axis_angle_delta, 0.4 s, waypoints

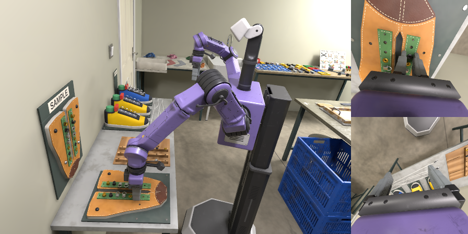R 325 -224 318, 0 0 -100, 0 100 0, 94. L 396 509 30, 0 0 -100, -28 96 0, 19. Base. Camera 141 1113 707, 19 -87 -45, -97 -25 8

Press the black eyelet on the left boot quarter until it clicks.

right position: 0.0 0.0 0.0
left position: -0.1 0.0 0.6
base: 0.0 0.0 0.0
